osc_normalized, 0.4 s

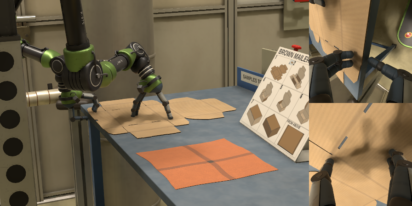R 405 -3 17, 0 0 -100, -70 72 0, 126, tips 0 -75 145, 12 73 147, -12 73 148. L 216 174 -5, 67 -1 -75, -75 1 -67, 29, tips 0 24 130, 12 -22 130, -12 -23 131. Base. Camera -243 -1759 536, 34 91 -25, 93 -36 -4

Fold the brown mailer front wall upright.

[-0.009, 0.014, 0.000, 0.000, 0.000, 0.000, -1.00, 0.000, 0.000, 0.000, 0.000, 0.000, 0.000, 0.000, 0.007, -0.008, 0.000, 0.000, 0.000, 0.000, 0.000, 0.000, 0.55, 0.000, 0.000, 0.000, 0.000, 0.000, 0.000, 0.000, 0.000, 0.000, 0.000, 0.000, 0.000]
